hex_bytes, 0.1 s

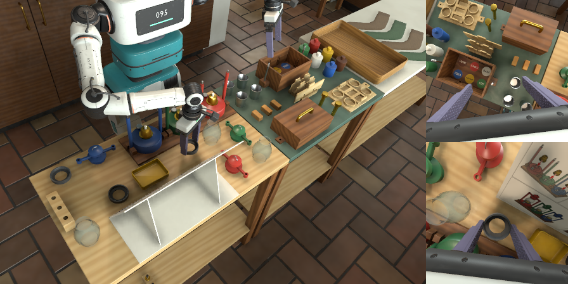R 11 1012 841, 0 100 0, -51 0 -86, 69. L 348 830 1271, 24 97 -9, -36 0 -93, 128. Base. Camera 1059, 8 76 65, 100 -10 0

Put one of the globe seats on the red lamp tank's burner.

8097896EE7FF7FC7AA7DD800800800800800800000800800800
